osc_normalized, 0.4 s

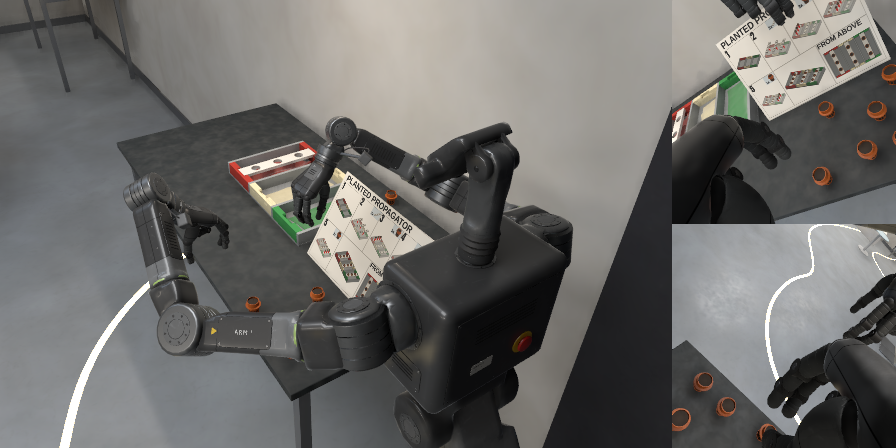R 480 32 352, 0 0 -100, -19 98 0, 16, tips 15 31 124, 24 62 125, 6 62 125, -10 40 66, -21 39 60. L 524 295 332, -1 0 -100, -20 98 0, 72, tips 15 -3 124, 24 -90 126, 6 -90 125, -10 -40 66, -21 -39 60. Base. Camera -502 605 1157, 68 -44 -59, -54 -84 1

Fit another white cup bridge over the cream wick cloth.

[-0.006, 0.000, 0.003, 0.000, 0.000, 0.000, 0.65, 0.000, 0.000, 0.000, 0.000, 0.000, 0.000, 0.000, 0.000, 0.000, 0.000, 0.000, 0.000, 0.000, 0.000, 0.000, -0.006, 0.000, 0.003, 0.000, 0.000, 0.000, -0.49, 0.000, 0.000, 0.000, 0.000, 0.000, 0.000, 0.000, 0.000, 0.000, 0.000, 0.000, 0.000, 0.000, 0.000, 0.000, 0.074, -0.148, -0.001]
